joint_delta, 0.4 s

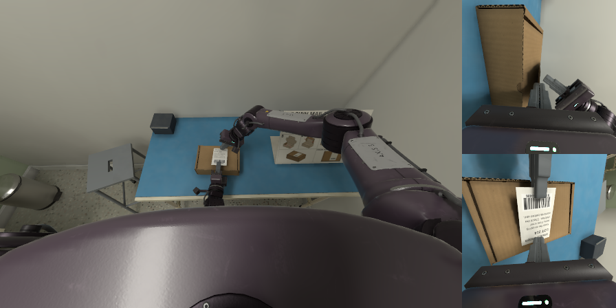R joints 68 16 -104 62 -39 9 140, 536 33 107, 4 50 -86, 4 86 50, 0. L joints -1 17 -70 77 62 -4 -61, 441 52 99, 97 -6 -22, 22 -1 98, 0. Torso joints 906. Base. Camera 120 -1 798, 48 -1 -88, -2 -100 0

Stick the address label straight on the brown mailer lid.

R472451496431517502489504 L500492501480502513510502 B500500500
